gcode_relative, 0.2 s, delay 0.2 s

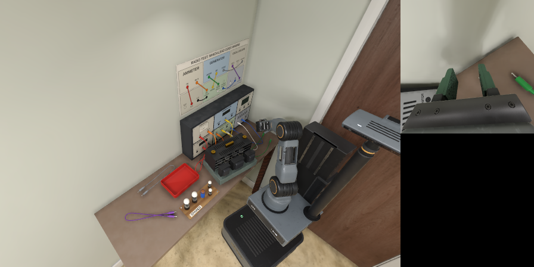R -261 -417 89, -79 -28 -54, 2 88 -48, 43. Base. Camera 758 255 1039, -39 -62 -68, -85 52 1

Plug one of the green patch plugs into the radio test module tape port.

G91 G1 X7.0 Y0.0 Z-14.0 A8.2 B3.0 C9.8 S42.5
